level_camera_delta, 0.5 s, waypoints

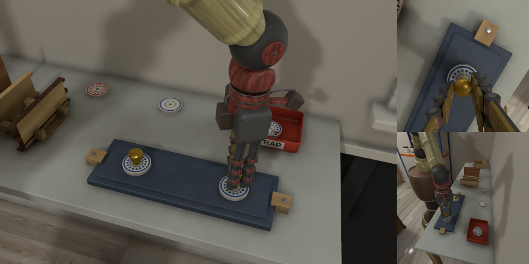R 88 515 449, -1 100 -1, 22 -1 -98, 27. Camera 585, 2 68 74, 100 -3 0

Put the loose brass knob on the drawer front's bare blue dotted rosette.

R501505500501504500473
